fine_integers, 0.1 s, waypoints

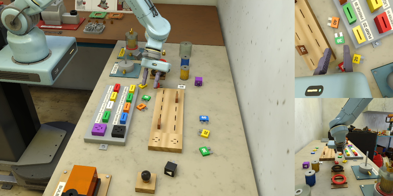R 585 -151 55, -15 -56 -82, -97 25 1, 34. Camera 709 -975 620, -11 79 -61, 99 14 0
58542,-15080,5456,15963,-20608,4956,3368

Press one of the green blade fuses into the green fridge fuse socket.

58698,-14367,4292,14964,-19423,6159,3368
